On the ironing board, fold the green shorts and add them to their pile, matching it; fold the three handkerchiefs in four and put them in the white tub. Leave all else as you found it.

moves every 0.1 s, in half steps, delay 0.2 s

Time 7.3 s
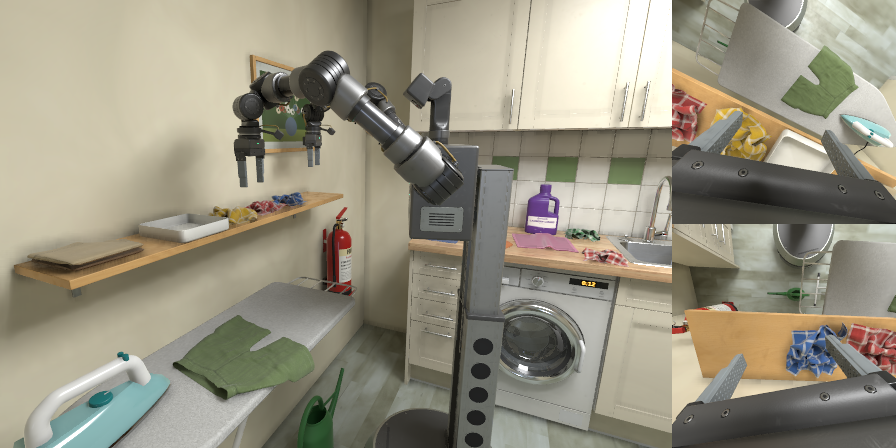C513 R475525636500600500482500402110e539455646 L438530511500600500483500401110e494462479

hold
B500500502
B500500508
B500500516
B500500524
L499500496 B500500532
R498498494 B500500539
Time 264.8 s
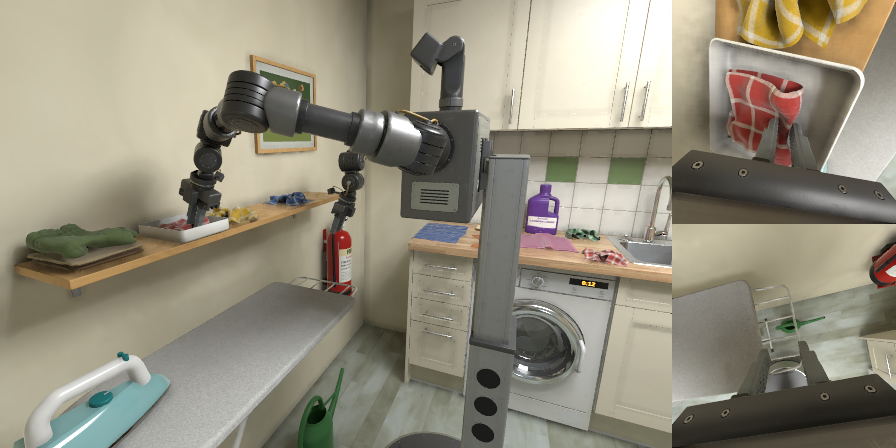C513 R498589596467594512542503591040e540494637 L397559496466593516584537460018e457480439

L509482496501500504500
L513468494502500506503
L516458491505500507500
L519452492505500507507
L520444493504500509500
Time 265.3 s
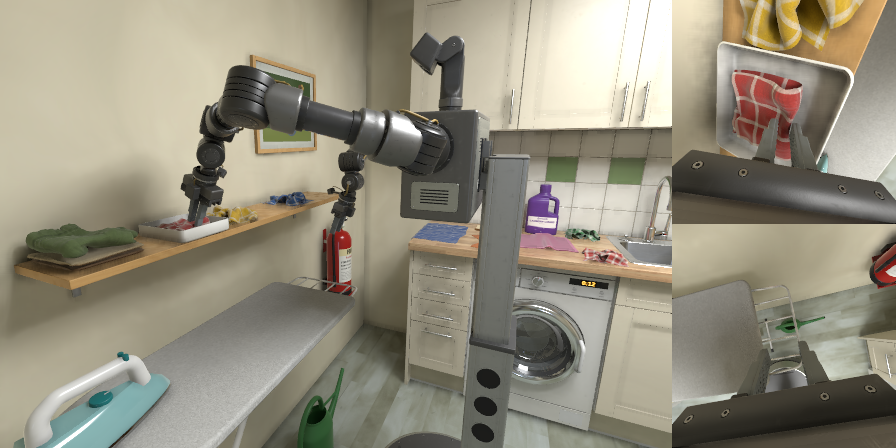C513 R498589596467594512542504591040e540494637 L399553496463591518582541461019e459477434

L522438497504500509505
L525430497504500509500
L522440499503500508500
L512470499502500503500
hold
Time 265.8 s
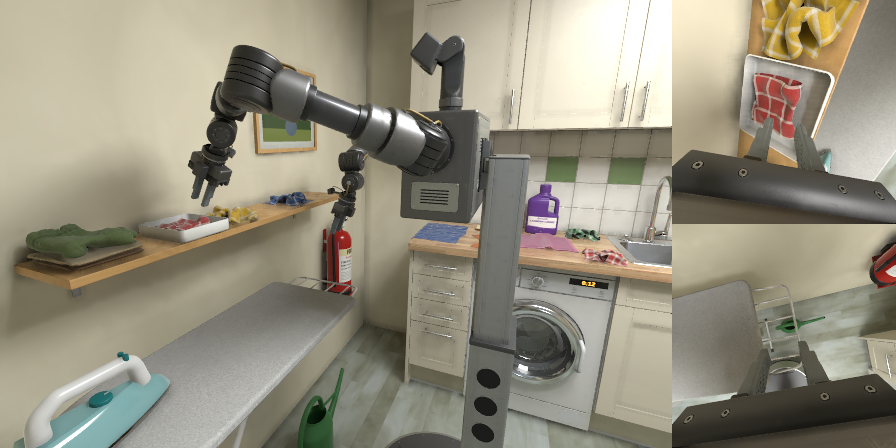C513 R498589596467594512542504591040e540494637 L405537494455587521578550463030e463470426

L498502501
hold
hold
hold
L503500500
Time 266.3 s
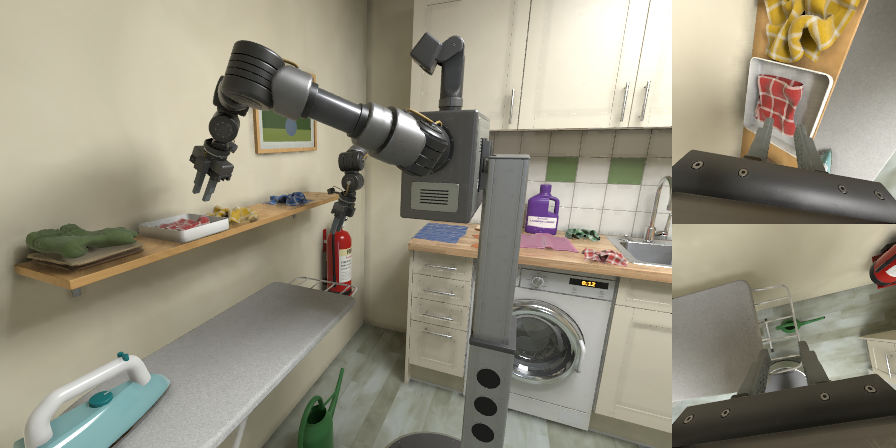C513 R498589596467594512542503591040e540494637 L405536495455587522578550463030e463469426

Le503492500
hold
hold
hold
R495466489502500503500 L507494503505488497500
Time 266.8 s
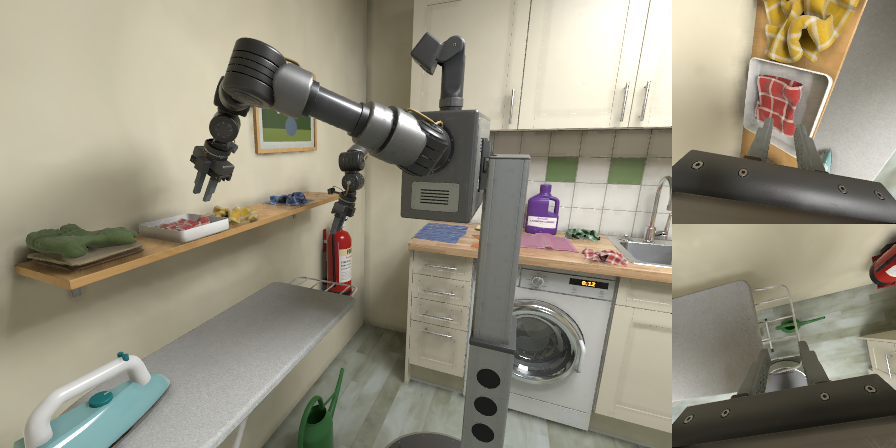C513 R498589596467594512542503591040e540494637 L405537495455587522578550463030e464468426

R489432478505500507500 L512490506511476495500
R485420472506500508500 L513490508514472492500
R484424470506502508500e481432459 L515492507513472491503
R481428469507502507500e480416448 L513492508513472491500
R478432472507500507500e484416446 L511492512514472492500
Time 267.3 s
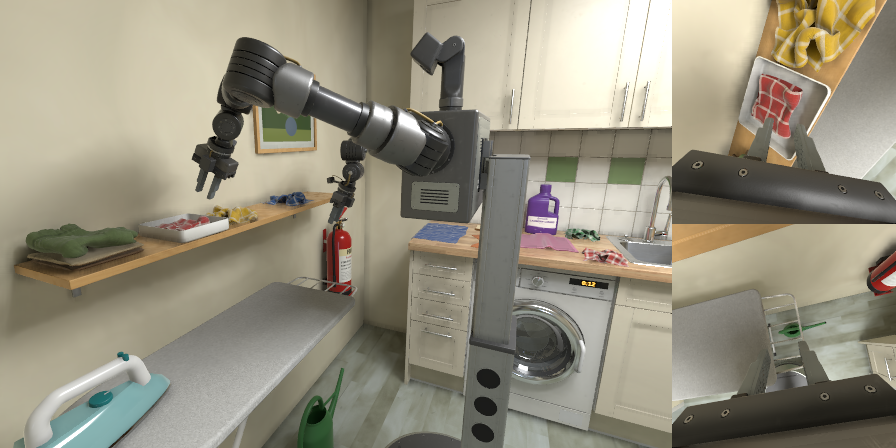C513 R495574590462591515542503591040e537482631 L408535496456587521586548483030e464468427

R478436472506500508500e490434451 L512494514514472492500
R476440470506500508500e492444454 L514494512513472491500
R475444468506500508500e494436443 L514494512511472492500
R474448470506502508497e494438440 L512496514513470494500
R472456468506502508500e492456447 L512498514514472492500
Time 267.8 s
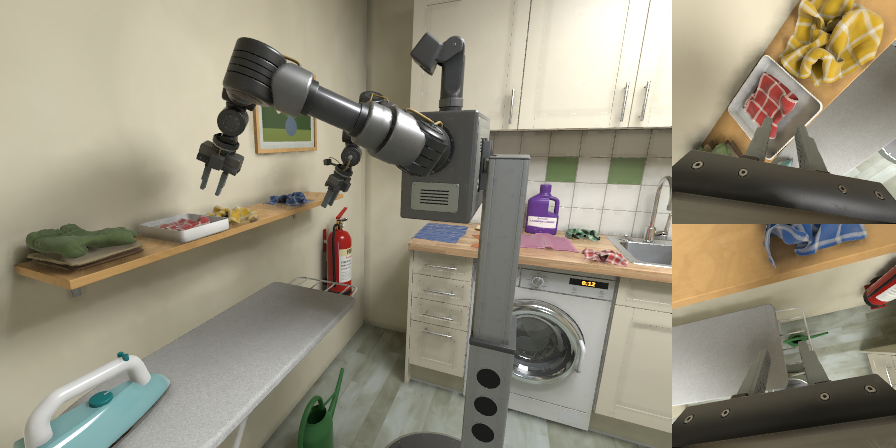C513 R489557582455587520542501591040e534463616 L411533500457588520590541512033e463467430

R470460465506500508500e491470453 L512498514513472491500
R469466466502500503500e492478461 L510500515513470491500
R464468469499500498500 L510502517513468491503
R459470470497500495500 L510502517513466491500e501486519
R455470468497500495500 L512500516513466491500e505480521
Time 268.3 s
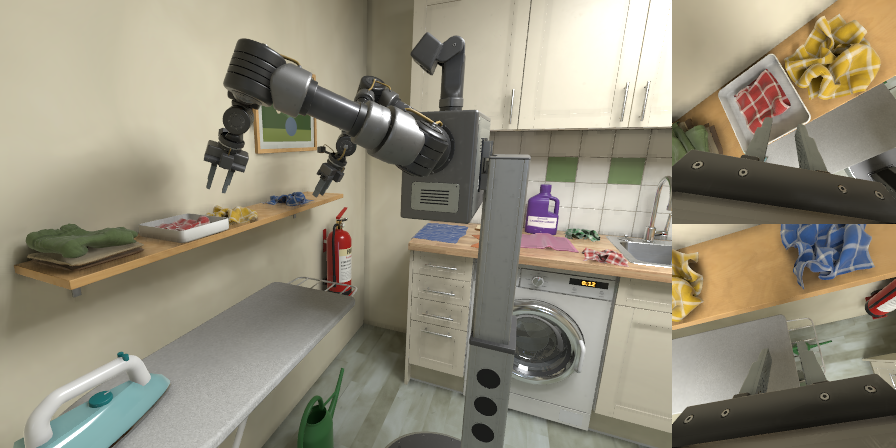C513 R481546573452585523543500590037e532454604 L414533503458589520585531542033e462467433

R451472469498500497500 L513500518513468491500
R447472466498500497500 L514502517515466490500
R440474467498500497500 L512504516515466490500e499492520
R436478469497500495500 L510504517513468491500e503484522
R435484470497500495500 L511504519513468491500e502490523
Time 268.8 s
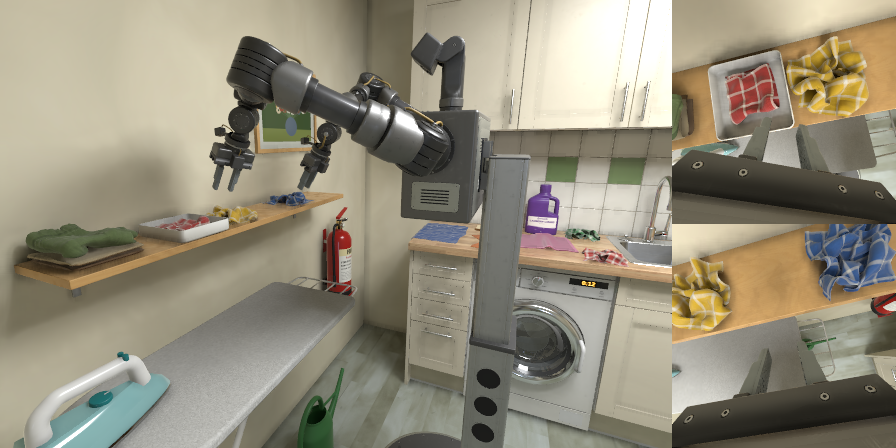C513 R467539564456587521543500590037e529454595 L417533508460590518569516570036e463464438

R432486470498500497500 L513506522512466489500e498498521
R429488469498498497500 L512506521512466489500
R432492470498498497500 L509506520513470491500
R459496480 L505506511508480494500
R484498492
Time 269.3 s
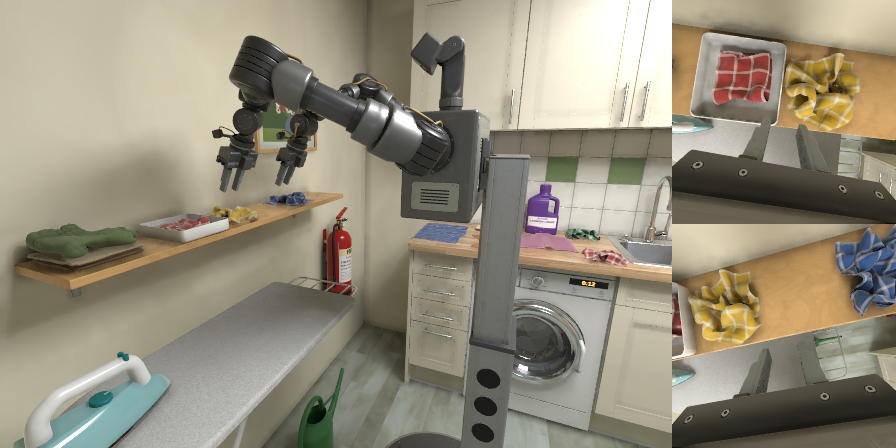C513 R449535556460590519543500590037e523458580 L420535514463591517546502589036e462464444

hold
hold
hold
hold
L493510507499490496497
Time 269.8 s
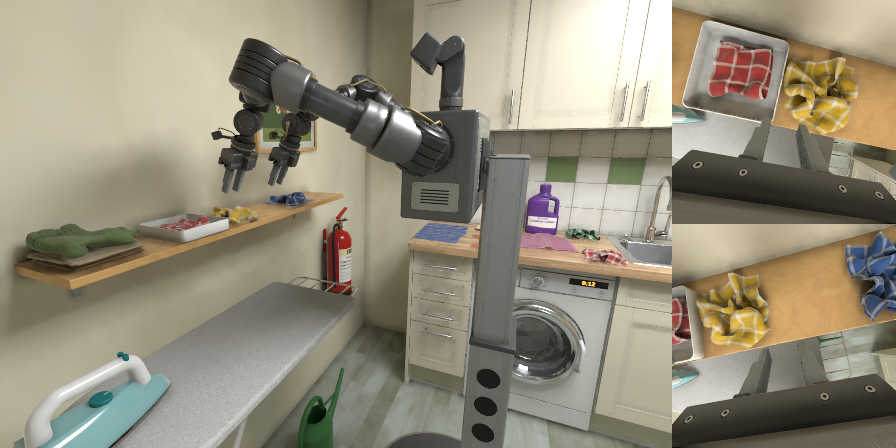C513 R447535555460590519543500590037e522459578 L420535514463591517543500590036e462464445

L486520515499480491495e500498544
L484524519497474490500
L485522520496474491500
L488524518496474491500e499506554
L490526514497474490495e503500552
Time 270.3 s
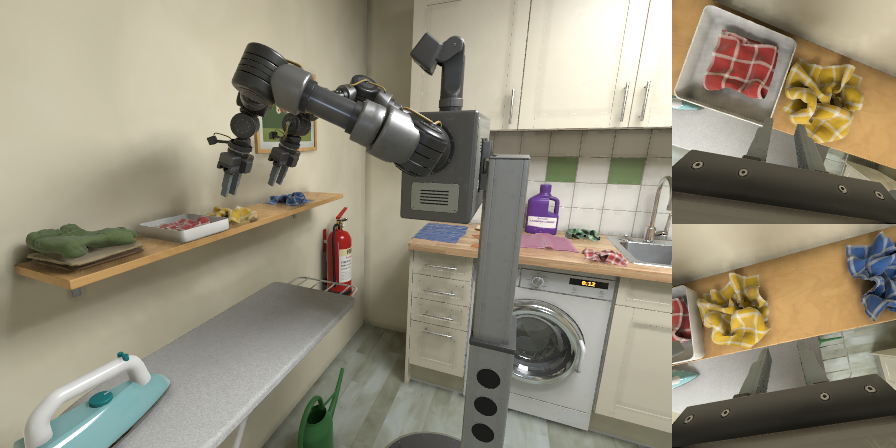C513 R447535555460590519543500590037e522459578 L417540517468594510527499596031e461465455

L490526510499474491500e501508550
L490526507499476491500e500516544
L490526507497476490500
L490526507500474490500
L493528507500476490500
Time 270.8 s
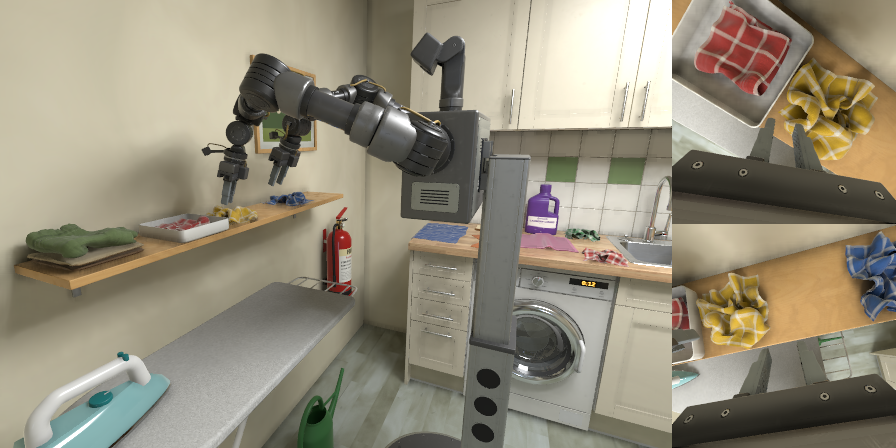C513 R447535555460590519543500590037e522459578 L414547520476597501503500600026e461468468

L495528506500476490497
L493530505500476490497
L495528503500478490500
L498518501501486494500
hold
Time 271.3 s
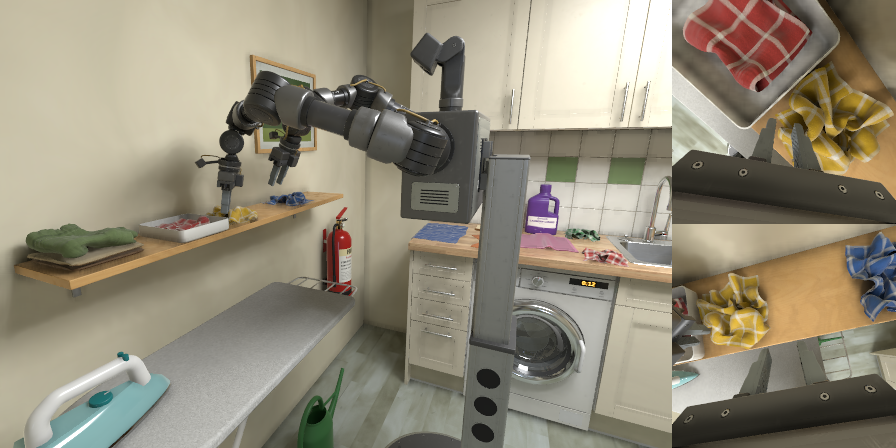C513 R447535555460590519543500590037e522459578 L412555522486599497481500598023e461475477

hold
L502498499500500500500
hold
hold
hold
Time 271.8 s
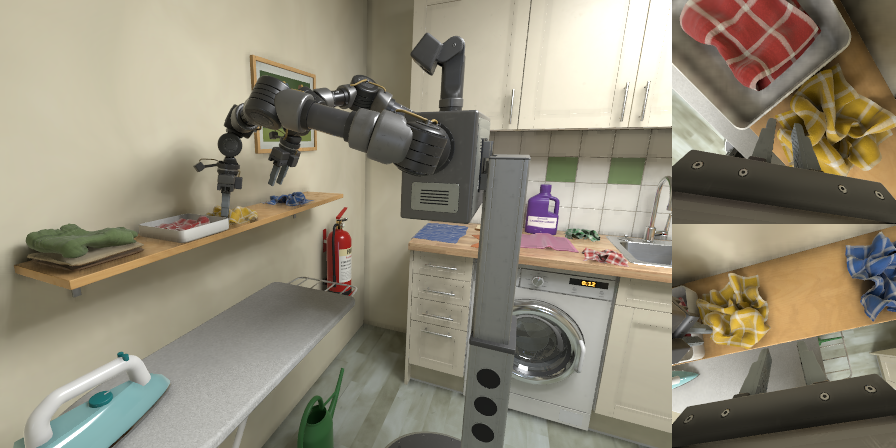C513 R447535555460590519543500590037e522459578 L412555522486599497478500598023e460476478

hold
L498514501
L497526502
L495530503
L494526502500500500505
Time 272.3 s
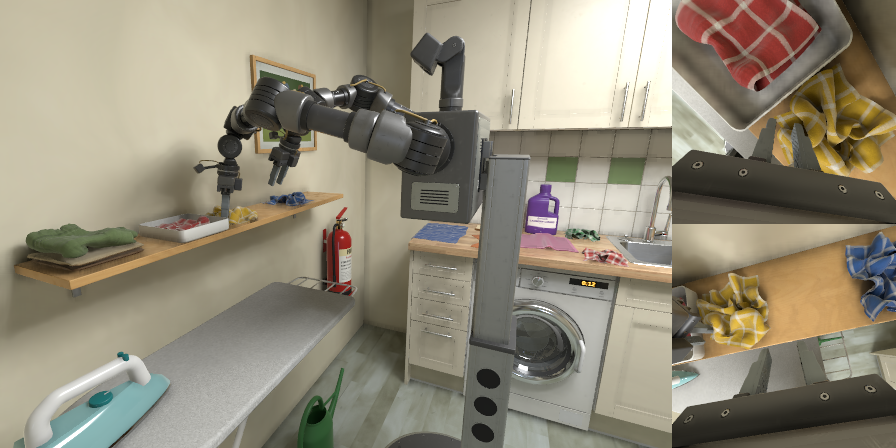C513 R447535555460590519543500590037e522459578 L412558522486599497479500598023e460478478

L497520502
L500514503500500500509
L501510502
L501506502
hold
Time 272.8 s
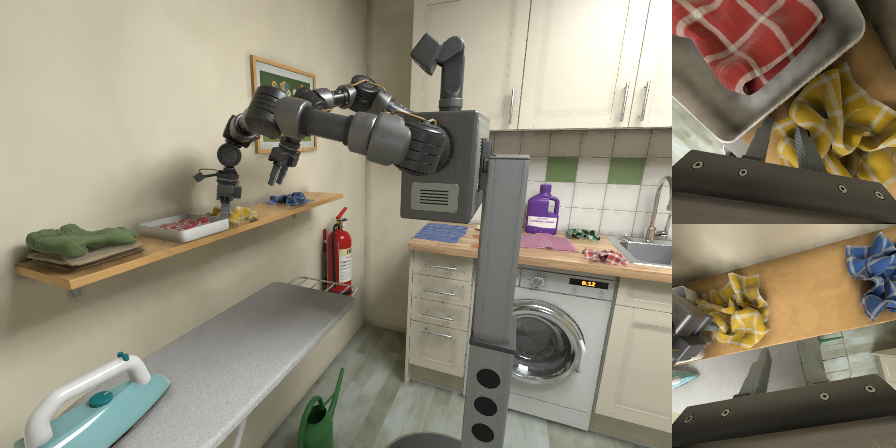C513 R447535555460590519543500590037e522459578 L411563523487599497479500598032e459481479

hold
L500504500500500500495
hold
hold
hold
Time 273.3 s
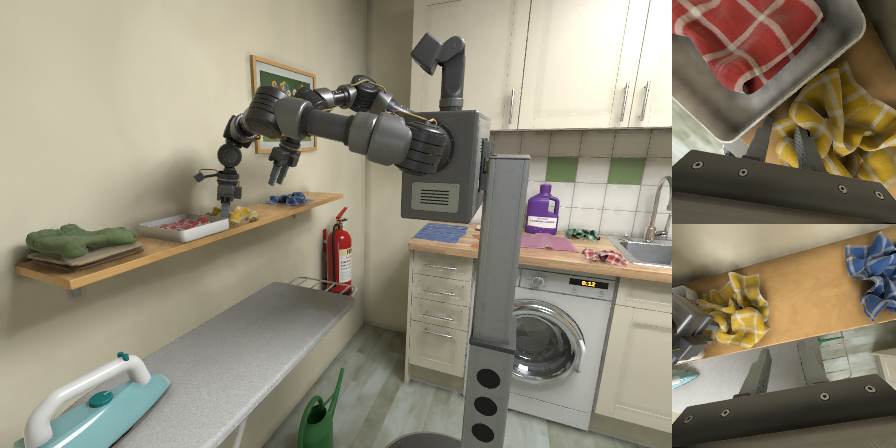C513 R447535555460590519543500590037e522459578 L411563523486599498479499598027e459481479

L499504498499500498497
R500500500
hold
L500504497498500501500
L500504497498500501496
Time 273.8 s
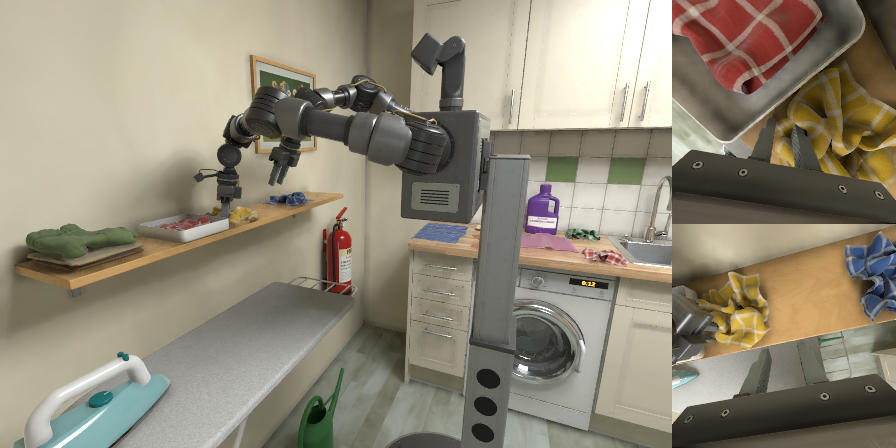C513 R447535555460590519543500590037e522459578 L411563523487599498479500598024e459482480

hold
hold
hold
L500504500500500500497
hold
hold
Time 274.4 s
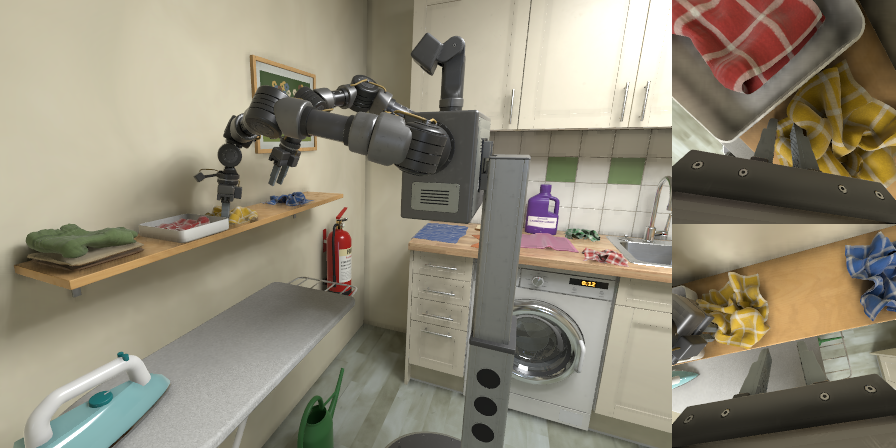C513 R447535555460590519543500590037e522459578 L411563523486599497479500598017e459481479

hold
L499504498499500498495
hold
hold
hold
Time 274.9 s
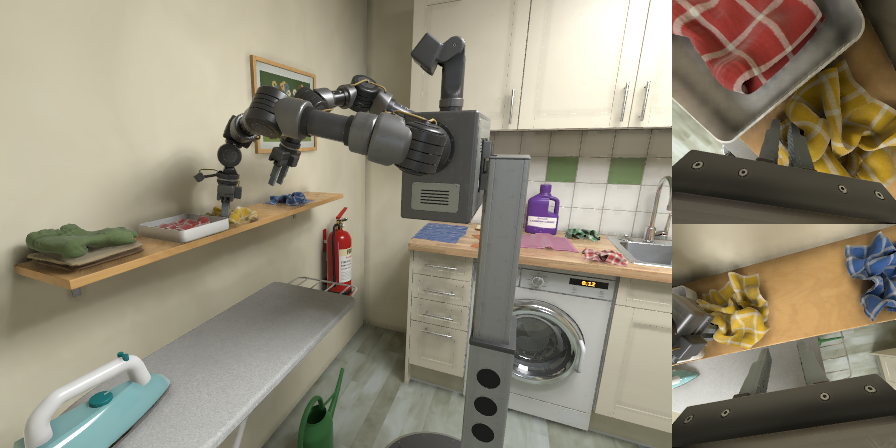C513 R447535555460590519543500590037e522459578 L411563523487599497479500598012e459482480

L500504497498500501494
L500504497498500501494
L500504500500500500495
hold
hold
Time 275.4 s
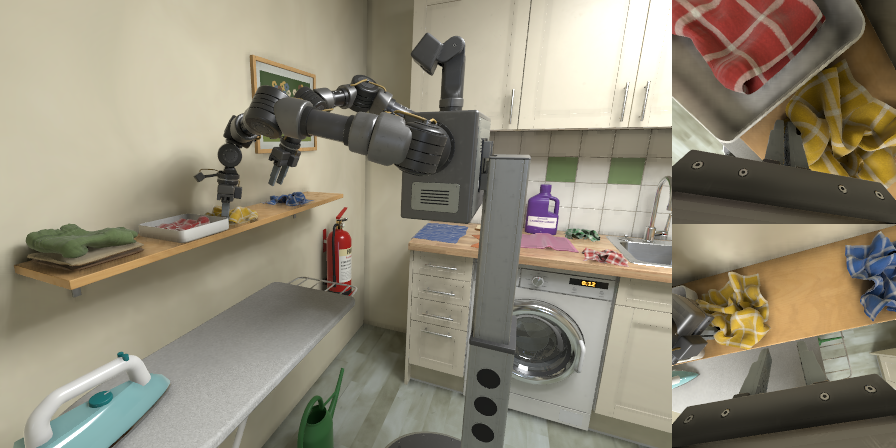C513 R447535555460590519543500590037e522459578 L411563523486599497479500598004e459481479

hold
hold
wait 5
L503492498
L505478497500502500512
L506470498499510498500
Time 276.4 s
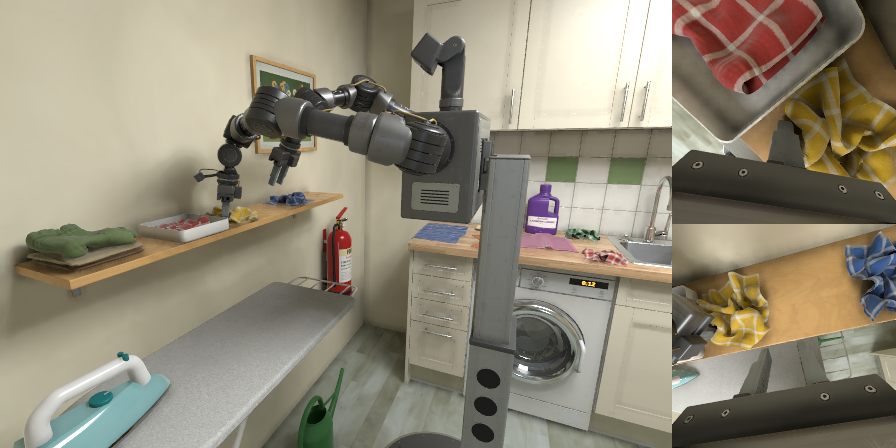C513 R447535555460590519543500590037e522459578 L411563523486599497479500598000e459481479

L508472497500518497520
L508474497500524497500
L507478495500526497510
L504482495500526497500
L502486496500522497500
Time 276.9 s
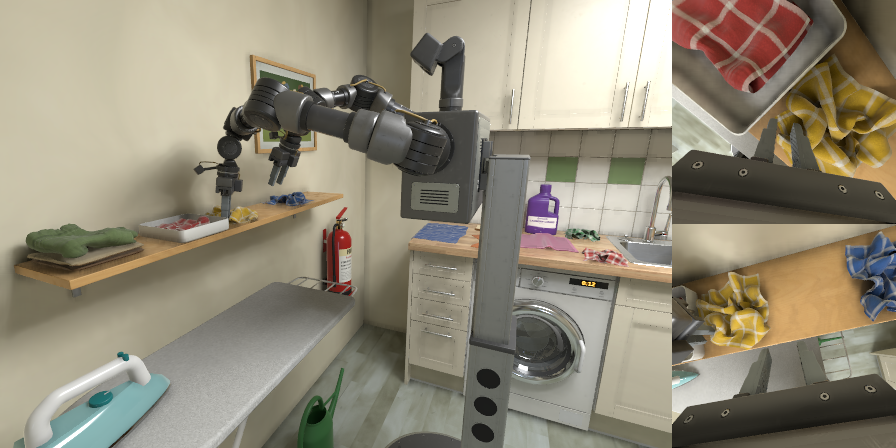C513 R447535555460590519543500590037e522459578 L413556522488599499493500600027e460476476

L503492498500514497500
hold
hold
L500500500
hold
